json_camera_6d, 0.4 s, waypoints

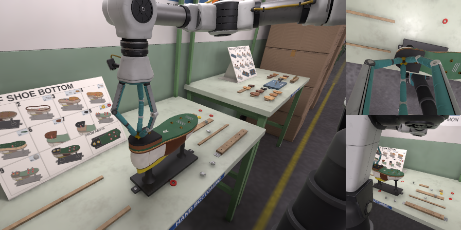R -96 46 492, -5 89 45, 88 -17 44, 11, tips 0 -10 198, 11 6 199, -11 6 199. Base. Camera 482, 5 -89 -45
{"arm": {"position": [-0.096, 0.046, 0.492], "rotation": [-0.464, -0.424, 0.778, 0.884, -0.169, 0.436], "gripper": 0.011, "thumb": [0.000, -0.010, 0.198], "index": [0.011, 0.006, 0.199], "middle": [-0.011, 0.006, 0.199]}, "base": [0.000, 0.000, 0.000]}

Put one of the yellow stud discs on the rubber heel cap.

{"arm": {"position": [-0.097, 0.052, 0.496], "rotation": [-0.465, -0.424, 0.777, 0.884, -0.169, 0.436], "gripper": 0.000, "thumb": [0.000, -0.008, 0.198], "index": [0.007, 0.004, 0.197], "middle": [-0.006, 0.003, 0.197]}, "base": [0.000, 0.000, 0.000]}
